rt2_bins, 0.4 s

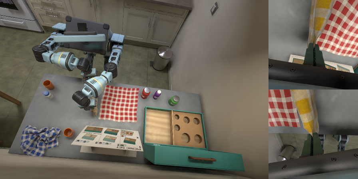R 438 111 124, -4 19 -98, 20 -96 -20, 3. L 681 166 122, -5 19 -98, -21 96 20, 3. Base. Camera 957 390 1111, -44 7 -90, -13 98 13

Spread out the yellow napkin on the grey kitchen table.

0 134 99 102 114 126 128 244 134 100 101 114 125 128 255 128 128 128
